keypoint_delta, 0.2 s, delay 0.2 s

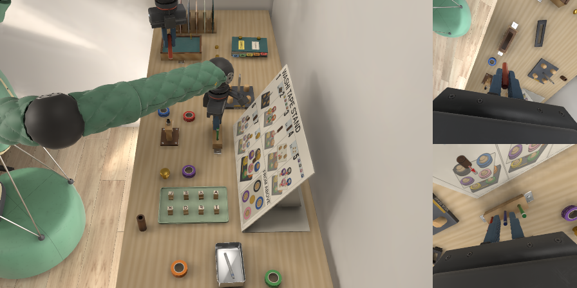R 20 910 933, 0 100 0, -21 0 -98, 21. L -141 730 1127, 0 100 0, 96 0 29, 13. Camera 973, 1 73 68, 100 -2 0

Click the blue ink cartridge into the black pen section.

R499500498496501480505501521 L500500500488500496512500503
